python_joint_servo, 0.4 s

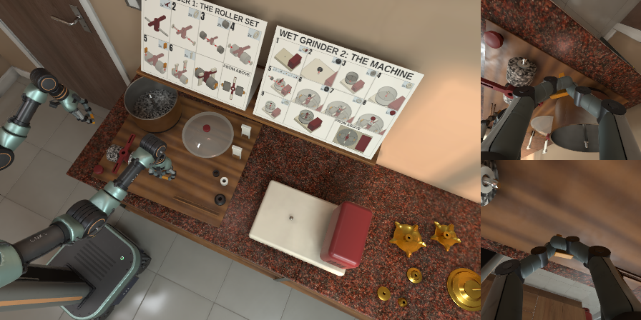R joints 37 -1 57 -3 -101 50, 577 -236 88, -13 -3 -99, 65 -76 -6, 5, tips 0 -14 144, 12 -5 141, -12 21 147. L joints 30 -4 84 11 -107 -133, 583 158 177, 11 -24 -97, 75 66 -8, 5, tips 0 15 145, 12 7 141, -12 -20 146. Torso joints 780. Base. Camera 412 -742 1300, 31 22 -92, 58 -81 0
right.servo_j([0.643, -0.018, 0.996, -0.044, -1.764, 0.868])
right.gripper.move(0.005)
right.move_thumb(0.000, -0.014, 0.144)
right.move_index(0.012, -0.005, 0.141)
right.move_middle(-0.012, 0.021, 0.147)
left.servo_j([0.515, -0.062, 1.470, 0.190, -1.862, -2.316])
left.gripper.move(0.005)
left.move_thumb(0.000, 0.015, 0.145)
left.move_index(0.012, 0.007, 0.141)
left.move_middle(-0.012, -0.020, 0.146)
torso.move(0.780)
base.move(0.000, 0.000, 0.000)

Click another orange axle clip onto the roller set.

right.servo_j([0.655, -0.028, 0.996, 0.057, -1.775, 1.354])
right.gripper.move(0.000)
right.move_thumb(0.000, 0.001, 0.138)
right.move_index(0.012, -0.007, 0.139)
right.move_middle(-0.012, -0.002, 0.138)
left.gripper.move(0.000)
left.move_thumb(0.000, -0.001, 0.138)
left.move_index(0.012, 0.008, 0.139)
left.move_middle(-0.012, 0.004, 0.136)
